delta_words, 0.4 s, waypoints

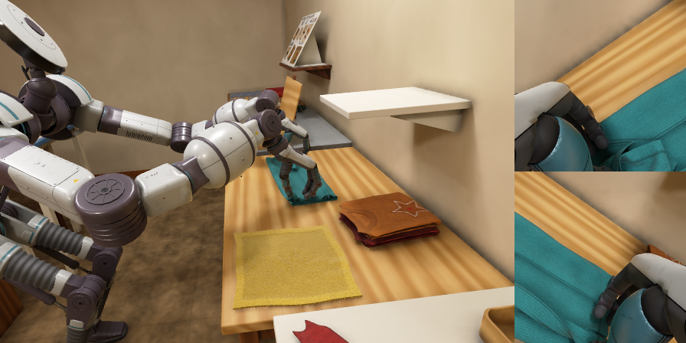R 98 455 864, -7 100 -1, 99 7 8, 32, tips 21 32 153, 30 84 154, 6 85 154. L 124 456 1175, -7 100 -1, -99 -7 -8, 25, tips 21 -35 153, 30 -81 155, 6 -81 155. Base. Camera 493, -3 40 92, 100 7 0

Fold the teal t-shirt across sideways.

R right 33 up 3 away 3 tipright 4 open 6t500497500i500503500m500503500 L right 39 up 3 away 3 tipright 4 open 16t500508500i500492500m500492500 B500500500
